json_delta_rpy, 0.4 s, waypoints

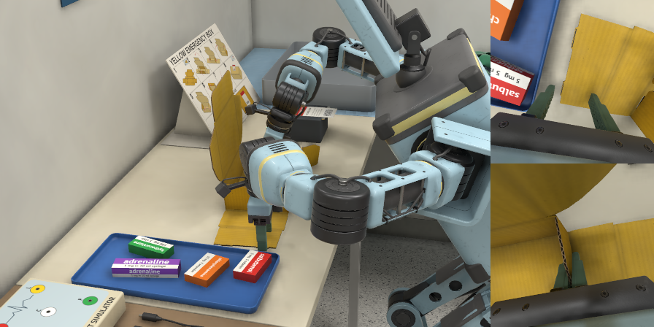R 515 -128 867, 37 1 -93, 1 -100 0, 2. L 450 247 872, -1 -10 -100, 0 -100 10, 60. Base. Camera 223 1590 1690, 17 -89 -42, -98 -17 -4

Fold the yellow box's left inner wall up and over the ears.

{"right": {"position": {"x": -0.6, "y": 0.9, "z": -13.8}, "rotation": {"roll": 0.0, "pitch": 0.0, "yaw": 0.1}, "grip": 0.00}, "left": {"position": {"x": 3.1, "y": -12.7, "z": -13.1}, "rotation": {"roll": 0.0, "pitch": -0.1, "yaw": -0.5}}, "base": {"forward": -0.1, "left": 0.2, "turn_left": 0.0}}
